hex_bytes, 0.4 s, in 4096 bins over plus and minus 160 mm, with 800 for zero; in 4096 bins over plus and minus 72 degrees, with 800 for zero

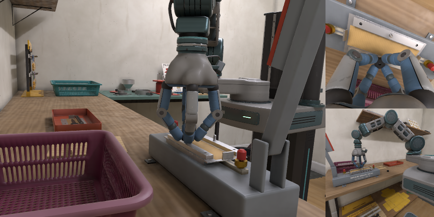R 55 130 536, 0 100 0, -1 0 -100, 18, tips 0 -19 156, 19 0 156, 0 18 156, -18 0 157. Camera 230, 1 15 99, 100 -3 0

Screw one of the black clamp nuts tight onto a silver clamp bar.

7FF7FD8027FE7F6D27FA7800800800800800800800800800800800800
